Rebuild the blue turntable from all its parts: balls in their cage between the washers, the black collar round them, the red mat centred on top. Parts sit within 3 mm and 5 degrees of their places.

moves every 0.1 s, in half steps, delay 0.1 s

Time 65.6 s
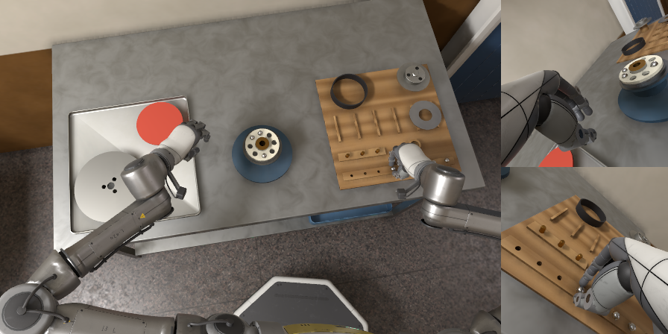C572 R603778335500600500481500598004t516536634i517565636m507547580r489543571e686725265 L466757347518594529450534420022t515468634i525430636m506431636r489430631e395702241

Rt500499500i500495500
Rt500503499i500497499
Rt500508497i501493497m500500497r500500497
Rt501508497i501494497
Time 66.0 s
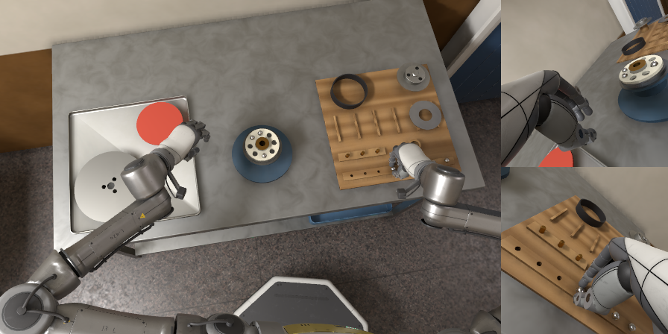C572 R603778335500600500481500598002t516537634i517563636m507547580r489543570e686724266 L466757347518594529450534420022t515468634i525430636m506431636r489430631e395702241

Rt501509498i501493498m500500496r500500497
R501496498t500508498m500500497r500500497
R500482497t500507498m500500497r500500497
R497466497t500507498m500500497r500500497e496474505
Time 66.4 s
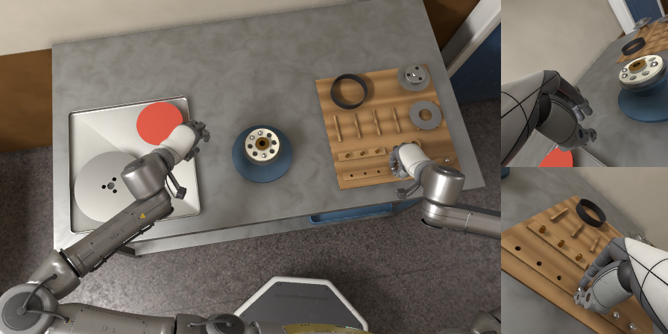C572 R603777335500600500481500598002t516538634i517563636m507548576r489544567e686724265 L466757347518594529450534420022t515468634i525430636m506431636r489430631e395702241

R484448500500502500500t500507498m500500497r500501497
R465436504500504500500
R437440506500506500500t500507498m500500497r500501498
R416448509500508500500
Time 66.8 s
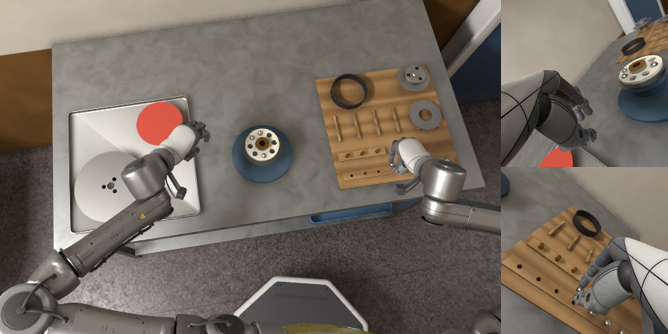C572 R596765336500600500483500599002t516538634i517563636m507548572r489545563e681718272 L466756347518594529450534420022t515468634i525430636m506431636r489430631e394702241

R401462510500508500500t500507498m500500497r500501499e423486589
R397472509500508500500
R394480509500508500500
R396482510500508500500
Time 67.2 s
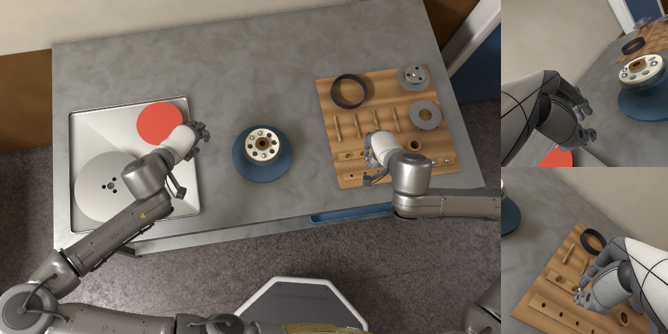C572 R574759338500600500489500599002t516538634i517563636m507548569r489545562e664716290 L466757347518594529450534420022t515468634i525430636m506431636r489430631e395702241

R394484509500510500500t500507498
R394484509502510501500t500507498
R394484509502508501500t500507498e393484553
R397484509502508501500t500507498
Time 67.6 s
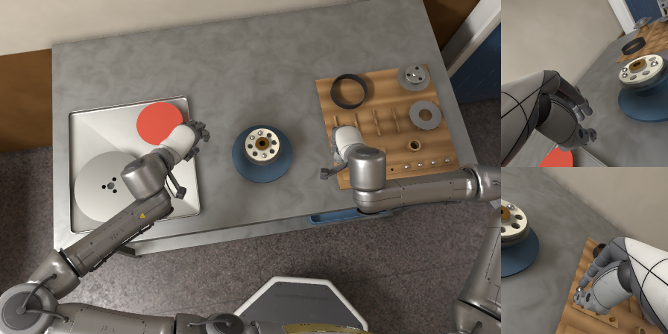C572 R552756341500600499496501600002t516538634i517563636m507548569r489546562e642714304 L466757348518594529450534420022t515468634i525430636m506431636r489430631e395702241

R397484509503508500500t500507498
R397484509503508500500t500507498
R396486510500508500500t500507498
R400490508502506501500t500507498
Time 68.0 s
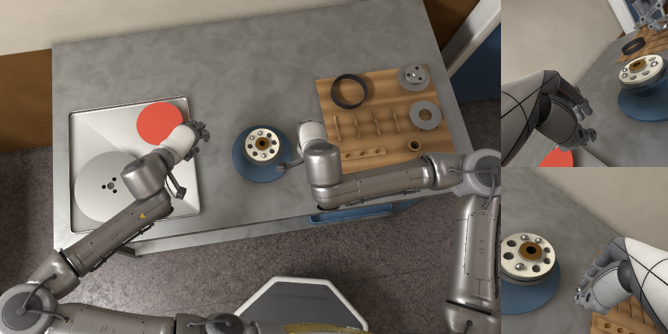C572 R530754343501600499502501600002t516538634i517563636m507548569r489546562e619711310 L466757347518594529450534420022t515468634i525430636m506431636r489430631e395702241

R414504507502504501500t500507498e407496509
R435520505502504501500t500507498i501492497
R466530502t500507498
R490530499t500507498
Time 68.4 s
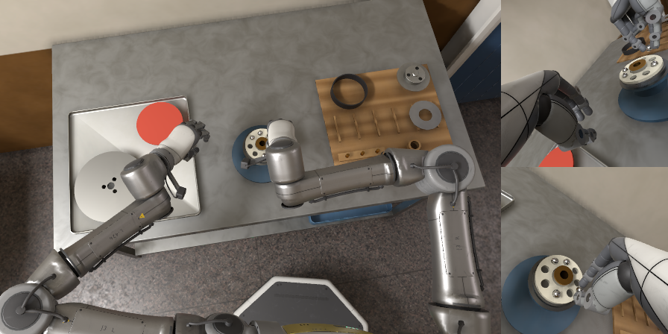C572 R515757344501600499505501600002t516538634i517563635m507548569r489546562e604711312 L465757347518594529450534420022t515468634i525430636m506431636r489430631e395702241

R501520498t500507498i501493498
Rt500507498
R503498497t500507498
Rt500507498
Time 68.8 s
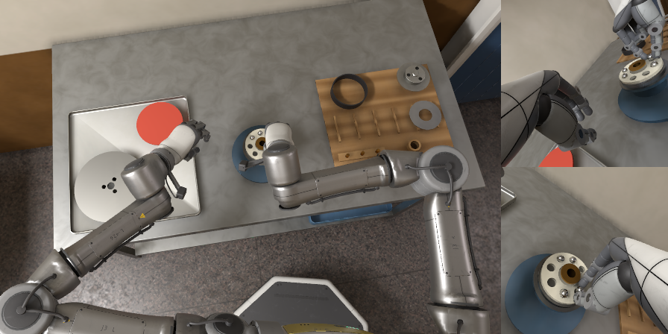C572 R515760344500600500505500600002t516538634i517563635m507548569r489546562e604713312 L466757347518594529450534420022t515468634i525430636m506431636r489430631e395702241

Rt500506499i501494499
Rt500502500i500498500
R501500498t500499500i500501500
hold
